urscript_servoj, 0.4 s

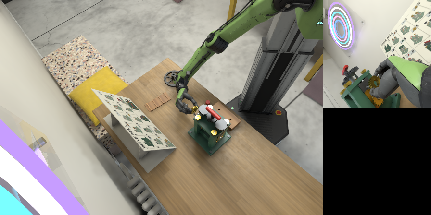R joints -6 42 32 80 119, 374 -481 124, 64 77 0, 74 -61 28, 33, tips 16 21 124, 24 69 125, 7 70 125, -10 43 56. Torso joints 845. Base. Camera 901 -428 1071, -47 -19 -86, -18 98 -11
servoj([-0.1066, 0.7331, 0.5530, 1.3925, 2.0803])
rq_move(167)
set_thumb([0.016, 0.021, 0.124])
set_index([0.024, 0.069, 0.125])
set_middle([0.007, 0.070, 0.125])
set_ring([-0.010, 0.043, 0.056])
set_torso([0.845])
set_base([0.000, 0.000, 0.0000])

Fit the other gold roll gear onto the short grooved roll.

servoj([-0.1020, 0.7253, 0.5718, 1.3866, 2.0392])
rq_move(206)
set_thumb([0.017, 0.041, 0.120])
set_index([0.023, 0.060, 0.123])
set_middle([0.006, 0.060, 0.122])
set_base([0.000, 0.000, 0.0002])
